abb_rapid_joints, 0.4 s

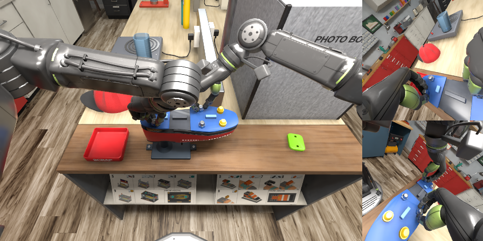R joints 87 34 -83 85 118 -71 -55, 479 -63 1006, 0 4 -100, -20 98 4, 10, tips 16 35 124, 24 63 125, 5 57 124, -10 43 56, -22 42 51. L joints 99 17 -96 113 73 -115 142, 423 74 1009, 3 3 -100, -64 -77 -4, 10, tips 15 -33 124, 24 -58 125, 6 -58 124, -10 -41 62, -22 -40 56. Torso joints 426. Base. Head 0 50. Camera 100 -3 1391, 64 0 -77, 0 -100 0
T_ROB_R: MoveAbsJ [86.9,34.2,-82.6,85.2,118.2,-70.9,-55.2], vmax, fine, tool0;
T_ROB_R: g_MoveTo 9.9;
T_ROB_R: Set_thumb [15.9,34.7,123.6];
T_ROB_R: Set_index [23.7,62.5,124.7];
T_ROB_R: Set_middle [5.1,56.6,124.2];
T_ROB_R: Set_ring [-10.1,42.6,55.7];
T_ROB_R: Set_little [-22.0,41.8,50.8];
T_ROB_L: MoveAbsJ [99.2,16.8,-96.1,113.4,73.4,-115.4,141.7], vmax, fine, tool0;
T_ROB_L: g_MoveTo 9.6;
T_ROB_L: Set_thumb [15.3,-33.3,124.3];
T_ROB_L: Set_index [23.7,-57.8,124.7];
T_ROB_L: Set_middle [6.3,-58.0,124.3];
T_ROB_L: Set_ring [-9.5,-40.7,61.6];
T_ROB_L: Set_little [-21.6,-39.8,55.7];
Set_torso [426.1];
Set_base [0.0,0.0,0.0];
Set_head [-0.1,50.0];

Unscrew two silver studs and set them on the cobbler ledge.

T_ROB_R: MoveAbsJ [88.7,38.3,-85.1,92.9,112.2,-62.4,-39.0], vmax, fine, tool0;
T_ROB_R: g_MoveTo 19.4;
T_ROB_R: Set_thumb [15.8,30.5,123.9];
T_ROB_R: Set_index [23.5,68.0,124.8];
T_ROB_R: Set_middle [5.0,62.0,124.3];
T_ROB_R: Set_ring [-10.1,41.6,55.7];
T_ROB_R: Set_little [-21.6,41.7,50.8];
T_ROB_L: MoveAbsJ [105.0,19.6,-101.5,118.4,71.4,-104.6,132.3], vmax, fine, tool0;
T_ROB_L: g_MoveTo 22.7;
T_ROB_L: Set_thumb [15.0,-26.5,124.4];
T_ROB_L: Set_index [23.6,-66.5,125.7];
T_ROB_L: Set_middle [6.3,-66.0,125.3];
T_ROB_L: Set_ring [-9.5,-40.7,62.9];
T_ROB_L: Set_little [-21.6,-39.8,56.7];
Set_base [-0.1,0.1,0.0];
